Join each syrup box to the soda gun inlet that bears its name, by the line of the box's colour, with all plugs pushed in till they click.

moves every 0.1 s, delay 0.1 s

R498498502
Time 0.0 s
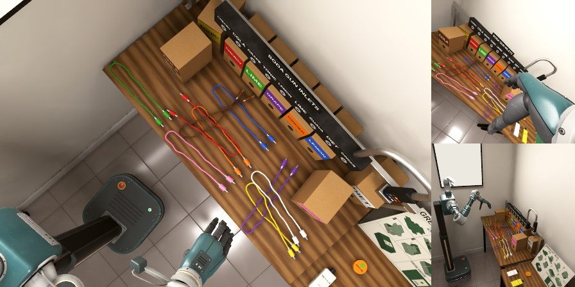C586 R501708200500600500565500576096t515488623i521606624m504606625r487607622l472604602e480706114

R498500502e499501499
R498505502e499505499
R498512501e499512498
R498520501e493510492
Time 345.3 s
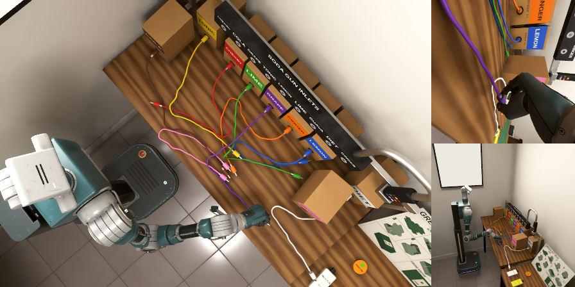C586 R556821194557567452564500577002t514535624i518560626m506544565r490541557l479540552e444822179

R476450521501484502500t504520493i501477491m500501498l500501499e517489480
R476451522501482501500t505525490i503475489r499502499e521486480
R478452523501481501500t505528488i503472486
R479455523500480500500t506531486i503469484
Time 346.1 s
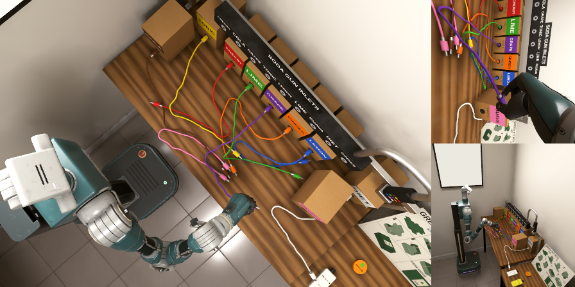C586 R540784213571569486519501598002t515535624i516560625m506545562r490543556l478542551e461811165

R481459522501480500500
R482459523501480500500
R482459524500480500500
R481459526500479500500
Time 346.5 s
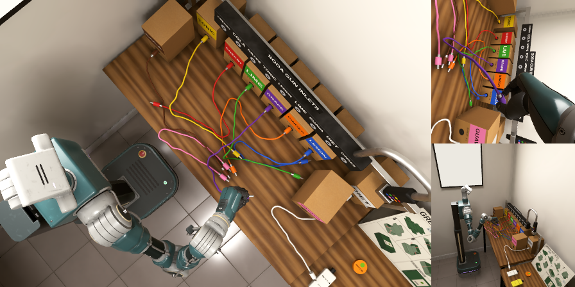C586 R533768223572569506491500600002t516535624i516560625m506545562r490543556l478542551e475802163

R481461531500480501500
R481465538500481501500
R482470544501483500500e531465506
R483475549501484500500e530468513
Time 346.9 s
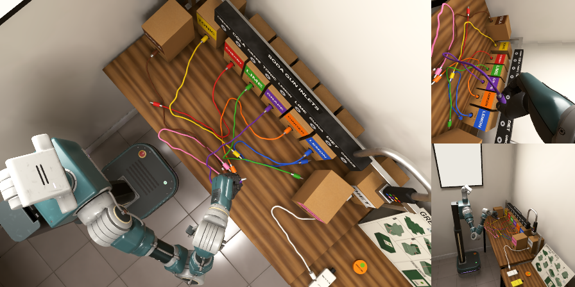C586 R525753240567569527462501593002t516535624i516560625m506545562r490543556l478542551e493783162

R483479552501485500500
R484480553501486500500
R484481554501487500500e528482541
R485483555501488500500e525490552
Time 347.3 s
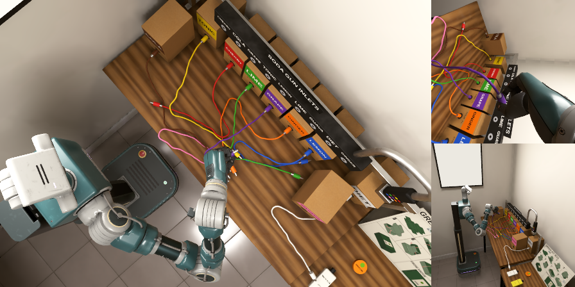C586 R520746258561570537447501585002t516535624i516560625m506545562r490543556l478542551e502773169

R488488557501489500500
R491494557501491500500
R495501557501494500500
R499507556t504533484i507466481
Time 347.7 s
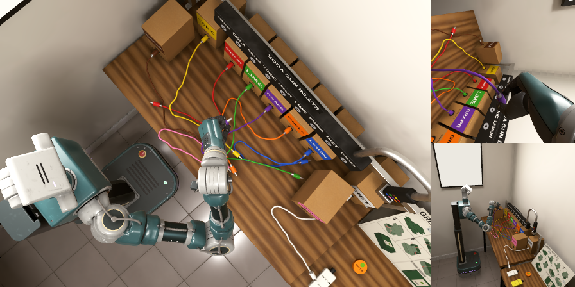C586 R516743284555570546435500576002t515535624i516560625m506545562r490543556l478542551e512769195

R503512556
R505515556
R507517555
R509519554
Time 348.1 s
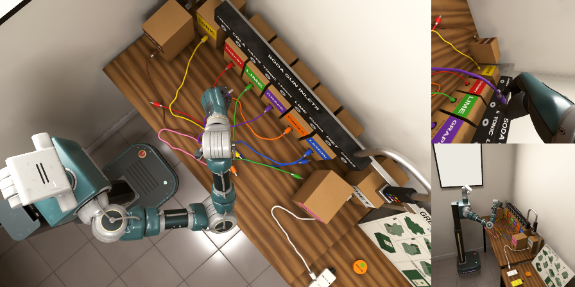C586 R518747304554570547435500576002t515535624i516559625m506545562r490543556l478542551e512770208

R513520550
R516521547
R516519538501500499500
R513516528
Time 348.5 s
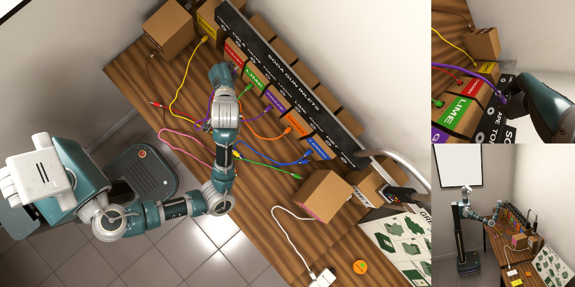C586 R524756324554570547435500576002t515535624i516559625m506545562r490543556l478542551e510771222

R508510516
Rt505530486i506469484
R500500501t504523491i504475489
Rt503515495i503483493m500501499r500501499l500501499
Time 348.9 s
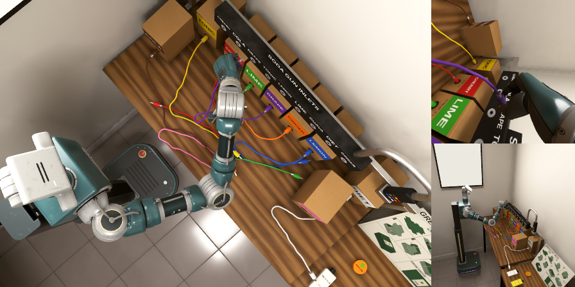C586 R527760329555569547435500576002t515535624i516560625m506545562r490543556l478542551e508772227

hold
hold
Ri501484494m500500501l501499501
hold
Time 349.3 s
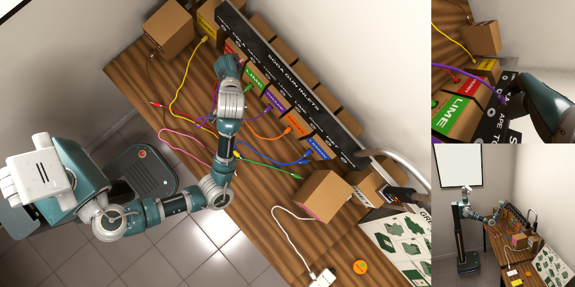C586 R527759329555569547435500576004t515534624i516559625m506546562r490544555l478542550e508772227

hold
hold
hold
hold
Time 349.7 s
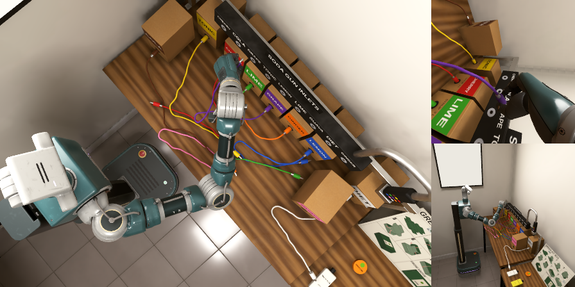C586 R527759329555569547435500576004t515534624i516560625m506545562r490544555l478542551e508772227

hold
hold
hold
R503505501497500503500
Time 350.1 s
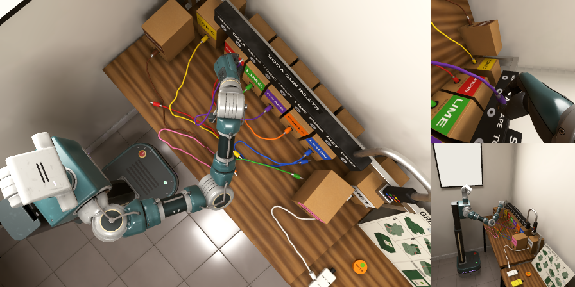C586 R527759329555569547435500576004t515534624i516560625m506545562r490544555l478542551e508772227

R509510502495500506500
R513514502493499508500
R514515502493499508500
R513514503493500508500
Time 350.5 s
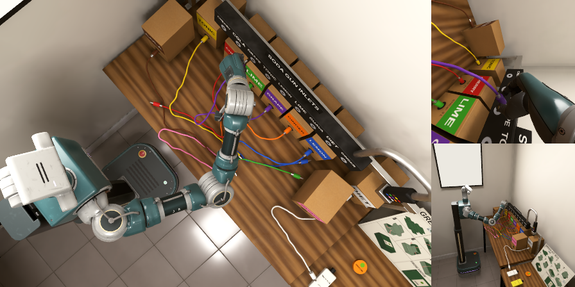C586 R532764330548577542434500575004t515534624i516560625m506545562r490544555l478542551e508771228

R512513505494500507500
R510508507496500504500
R507503508
R503498505
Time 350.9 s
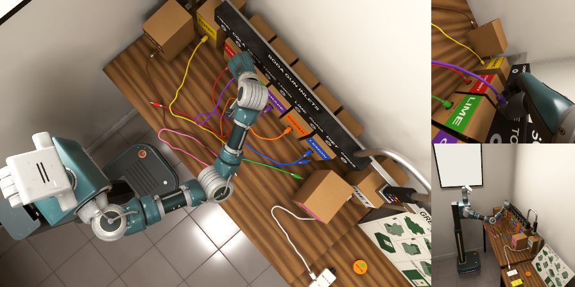C586 R537769332542583537434500575004t515534624i516560625m506545562r490544555l478542551e508768233

R500496502
R499495500
Rt502520493i504480492r500499501
R501498501t502523491i504477490
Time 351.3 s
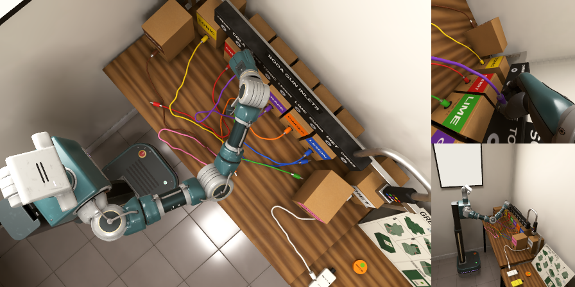C586 R537768332542583537434500575004t516534624i516560625m506545562r490544555l478542551e508766234

R502499502t503526489i505474488
R501500503t503530487i502471485
R501501504t503532485i502468483
R503501505t504534484i506467482
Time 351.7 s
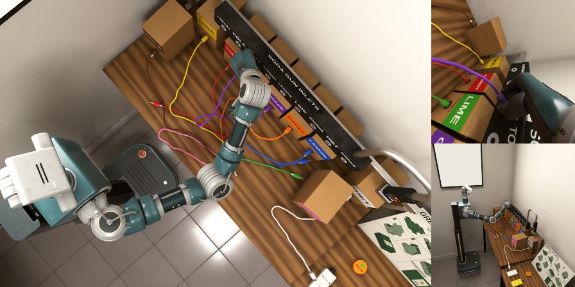C586 R538769333542583537434500575003t516534624i517559625m506546563r490543556l478541551e508766235

R504501505
R502500503
hold
R501498501
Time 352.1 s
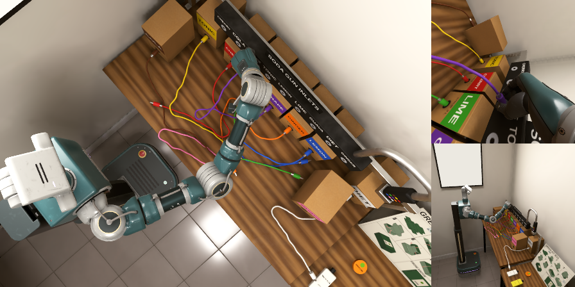C586 R539769334542583537434500575003t517534624i516559625m506546563r490543556l478541551e508765236

R502498500
hold
hold
R500499500t502530486i505470484
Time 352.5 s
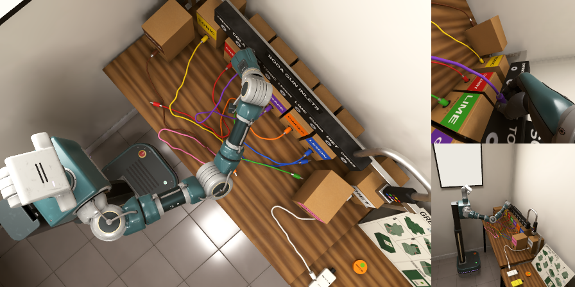C586 R539769334542583537434500575003t517535624i516559625m506546563r490543556l478541551e508765236

R499499499t501514495i502485495
R498499499t500499500i499500500
R496499497i499501500
R490499492t500499500i500501500
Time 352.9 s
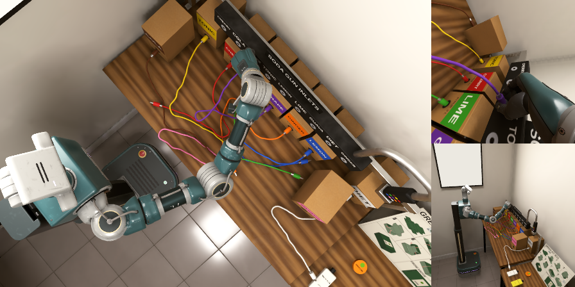C586 R539769334542583537434500575006t516532624i516561626m506546563r490543556l478541551e508766235

R484499488t500499500i500501500
R485499490t500497499i500502499
Rt500495500i500505499m500498504r500499502l500500503
Rt499496500i499505500m500497505r500498506l500499503
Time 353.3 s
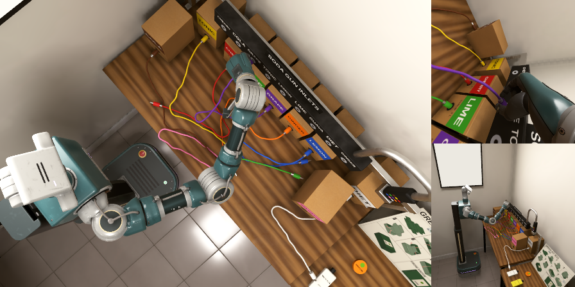C586 R534769330542583537434500575010t516530624i516564625m506545564r490542557l478541552e508768232

Ri499502500m500499505r500499504l501498506
R498500500m500500503r500499503l500499503
R498499499i500499500m500500502r500500502l500500503
Rm500500502l500500502
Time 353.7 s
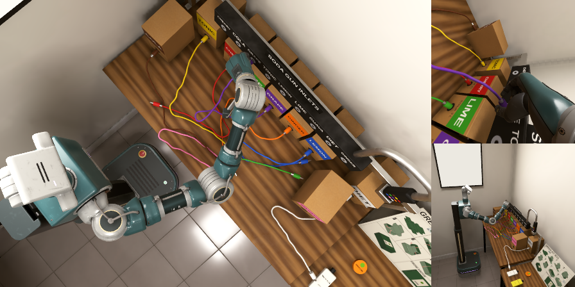C586 R534769330542583537434500575013t515527624i515567625m506543568r490541561l478540556e508768232

Rm500500502r500500502
Rm500500502r500500502
Rm500500502r500500502l501500501
Rm500500502r500500502
Rt500504500i500495500m500501504r500499502l501499501
hold
Rt500504500i500495500
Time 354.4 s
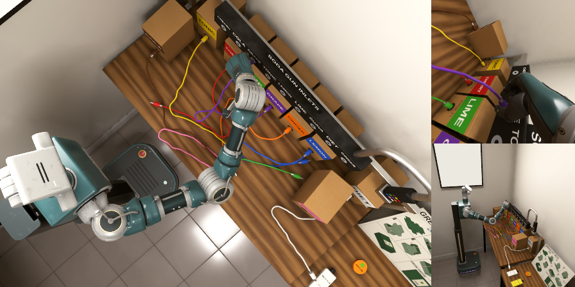C586 R534769330542583537434500575012t515528624i515566625m506543572r490540565l479539559e508768232

Rt499504500i500495500
Ri501495500
Rt500504500i500498500
Rt501507498i502491497m500500499
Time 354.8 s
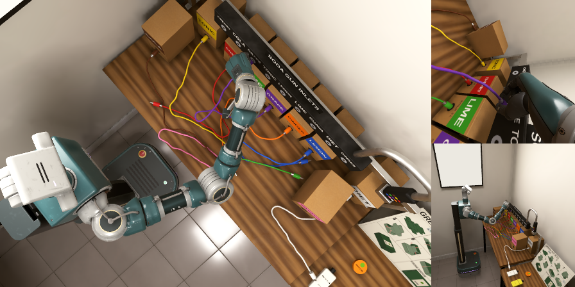C586 R534769330542583537434500575005t515532624i515560626m506544575r490540566l479539559e508768232

Rt502520492i503479491m500500497r500500498l500501498
Rt503529487i505470485r500500497l501500497
Rt503531484i506469483m500500497r500500497
Rt503526488i506473486m500500497r500500497l501500497
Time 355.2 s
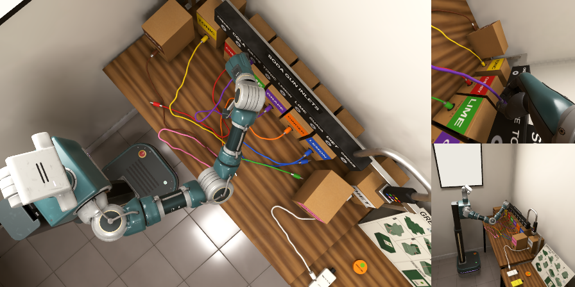C586 R534769330542583537434500575000t516537623i516556624m506544572r490540564l479539558e508768232

R498497500i505474487m500500497r500500497
R500496502t502524490i504475488m500500497r500500497l500500498
R504497504m500500497r500500497l500500498
R508498506i505474488m500500497l500500498
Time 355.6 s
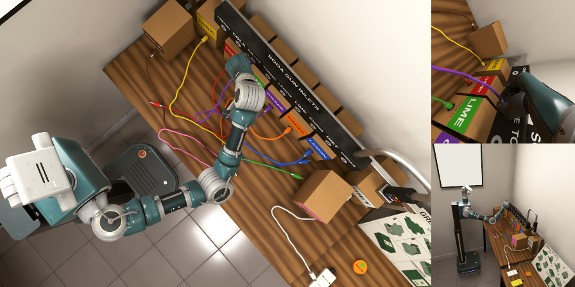C586 R534768330542583537434500575000t516537623i516556625m507544569r490540561l479539555e508768232

R511500507t502530486i505470484m500500497r500501497l500501498
R513500508t502535482i506465479m500500497
R515500509t503539477i507461474m500500497l500501499
R513499508t505543473i509458469m500501498r500501499l500501499
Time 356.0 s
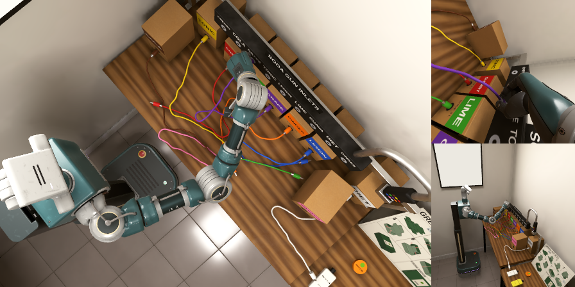C586 R536768331541584536433500575000t518537623i518555625m507544564r490540557l479540552e508766234

R514500508t505546469i510455465
R515500508r499502499l500501499
Ri509454465
R514499509
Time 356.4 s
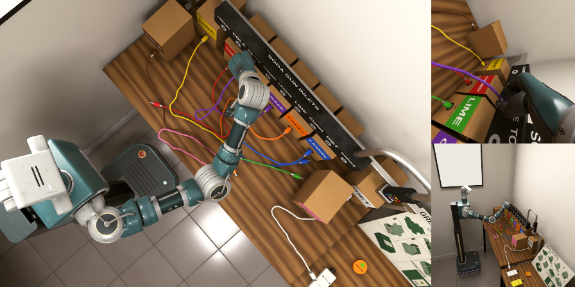C586 R536768331540584536433500574000t519540623i518557625m507545563r490541557l478541551e508766235

hold
hold
R503498503t503542472i507452465r500501500
R495498499t501531483i505461477m500499502r500500502l500499501
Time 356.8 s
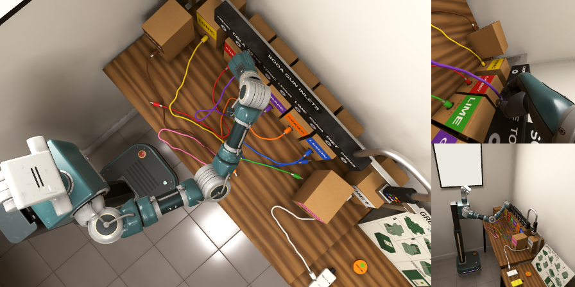C586 R536768331540584537433500574000t520540622i518558625m507545563r490542556l478542551e508765235

R494498499t498507496i501486494m500499506r500499503l501499503
R495496499t497487501i498508500m500499510r500498507l501498507
R495489498t497486502i498512501m500499509r500499505l500499505
R492480497t496486502i496514501
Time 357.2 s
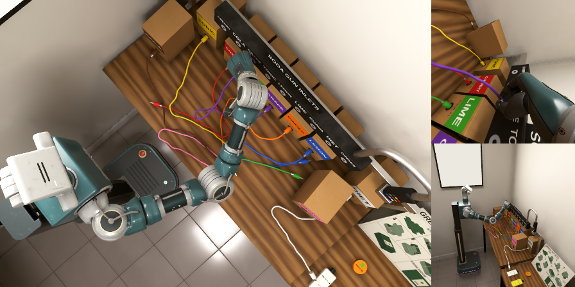C586 R535768331542583537434500575003t518534623i517560624m507544571r490541561l479540556e508767233

R483474496t498492501i498507501r500500502l500500502
R476473496t499498500i499501500r500500502l501499502
R477478497t500501500r500500502l501500502
R483485499r500500502
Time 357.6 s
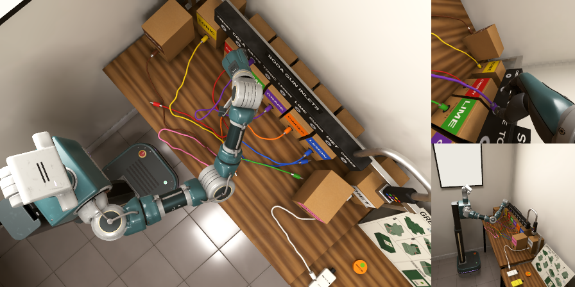C586 R529758330542583537434500575018t515524624i515569626m507543574r490541564l478539559e509764234

R490492500l500500501
Rt500501500r500499501
hold
hold
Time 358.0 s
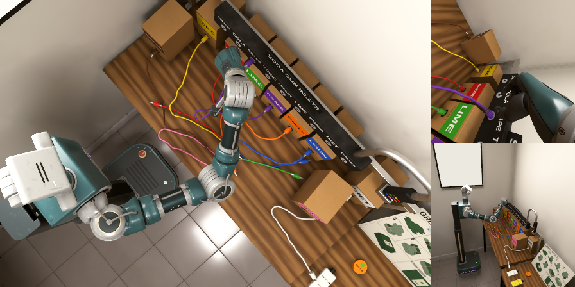C586 R526755329542583537434500575016t515525625i515569625m507543574r490540566l478539560e509763234

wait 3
R498498487502502497500
R498497473504505494500
R501497456506508492500
R504501448507511491500
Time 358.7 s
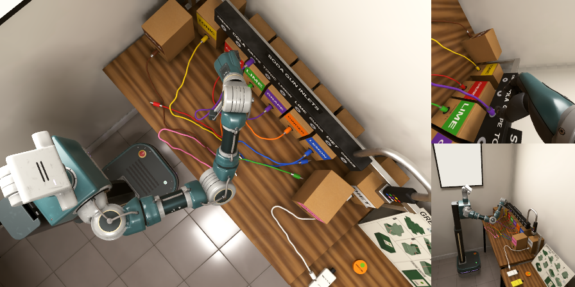C586 R526755325546580538437500577016t515525625i515569625m507543574r490540566l478539560e510765229

R510508446506513492500
R514514449504514494500
R520520453502515496500
R524525457501515497500
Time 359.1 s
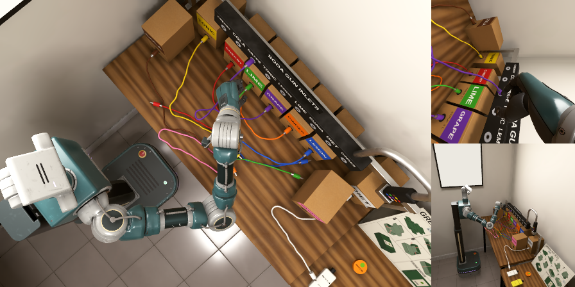C586 R530757303561571535451500587016t515525625i515569625m507543574r490540566l478539560e511773207

R527528460500515499500e489515456
R528530461500515500500e487514460
R528530462500516500500
R528531462500516500500
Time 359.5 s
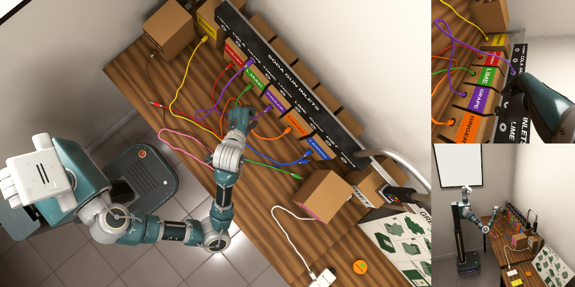C586 R543769284569570520472500596016t515525625i515569625m507543574r490540566l478539560e505780185

R528530463500516500500
R529531463499515500500
R529531463499515499500
R529531463500516499500
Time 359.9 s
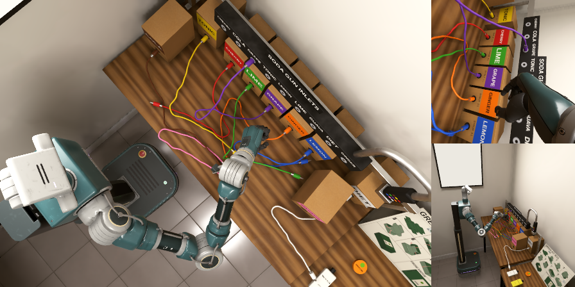C586 R553780270571570507491500600016t515525625i515569625m507543574r490540566l478539560e500782175

R529532464500516500500
R531533466500515500500
R532535469500515500500
R533537473500514500500e490514500
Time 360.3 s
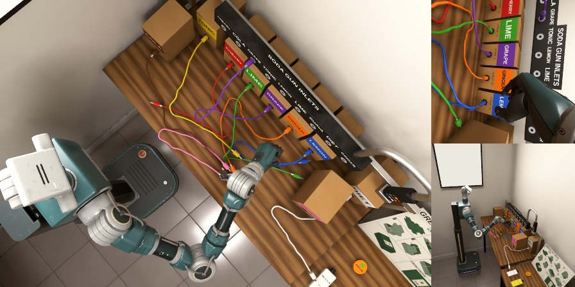C586 R566793254571569492512500599016t515525625i515569625m507543574r490540566l478539560e495783166

R533539478499513500500
R533541482499512499500
R530543487500510499500
R526542490500508499500
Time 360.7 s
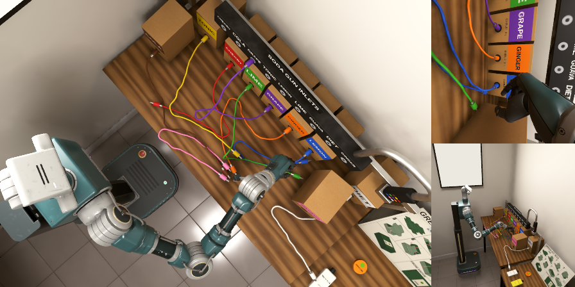C586 R581811243568569477532500595016t515525625i515569625m507543574r490540566l478539560e491791170

R517534493500505500500
R509524497
R503512499
R500505501500500499500
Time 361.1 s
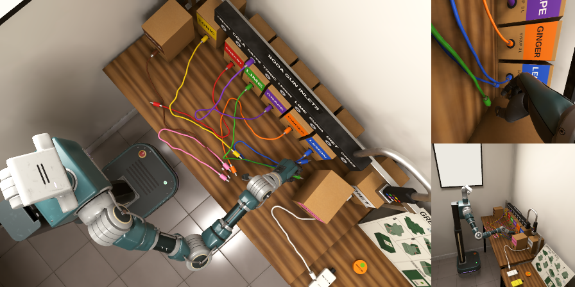C586 R588824240566570473538500593016t515525625i515569625m507543574r490540566l478539560e491794173

hold
hold
hold
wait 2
R505508496
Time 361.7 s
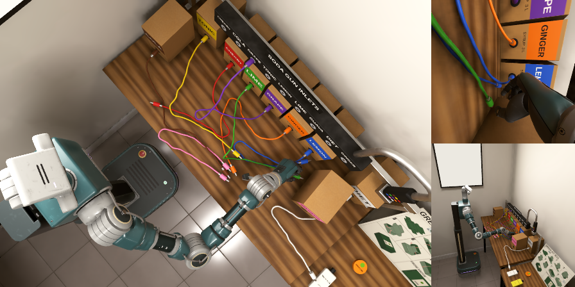C586 R588825240567569473538500593016t515525625i515569625m507543574r490540566l478539560e490795173

R510517493500500499500
R510522493
R505519496500501499500
R501512499
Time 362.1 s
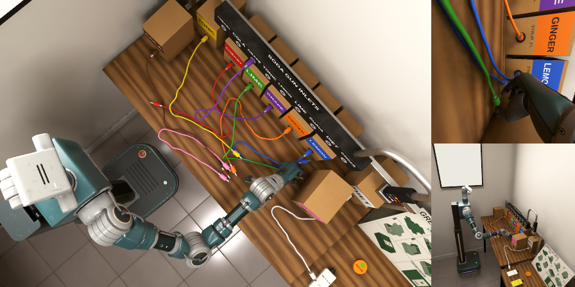C586 R592832238567569473538500593016t515525625i515569625m507543574r490540566l478539560e490795174

Ri500499500
hold
R499499500
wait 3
Rt500505500i500494500
Ri500495500
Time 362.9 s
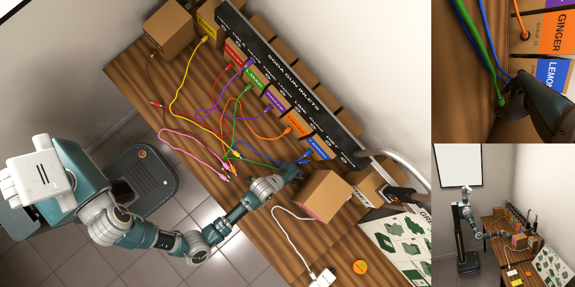C586 R592834238567569472538500592015t515525625i515568625m507543574r490540566l478539560e490797176

Rt500505500i500494500
Rt500505500i501494500
Rt500505500i501494500
Rt500501500i500498500
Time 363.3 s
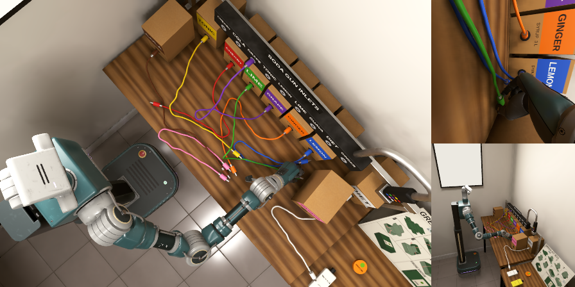C586 R592834238567569472538500592006t515531625i515561626m507543574r490540566l478539560e490797176

Rt501515496i502484495m500500499r500500499l501500499
Rt503529488i505471487m500500497r500500497l501500497
Rt505538482i508463480
Rm500500497r500500497l501500497
